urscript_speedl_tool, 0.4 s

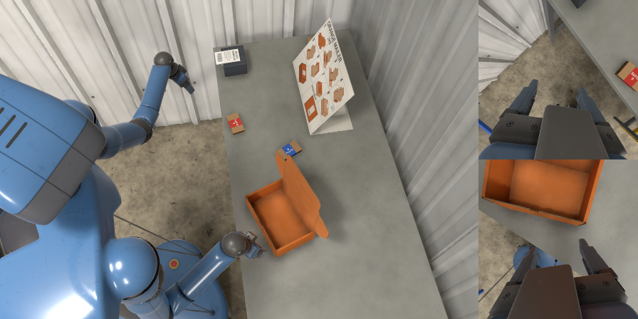R -45 1496 448, 24 94 25, 77 -3 -64, 80. L -339 1495 1182, 19 96 20, 72 0 -69, 79. Base. Camera 2404, -6 88 47, 100 6 0

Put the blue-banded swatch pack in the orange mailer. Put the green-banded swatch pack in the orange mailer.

speedl(in_tool([0.000, 0.000, 0.000, 0.00, 0.00, 0.00]), a=5) # right
rq_move(37) # right
speedl(in_tool([0.000, 0.000, 0.000, 0.00, 0.00, 0.00]), a=5) # left
rq_move(41) # left
set_base([0.007, 0.035, -0.045])
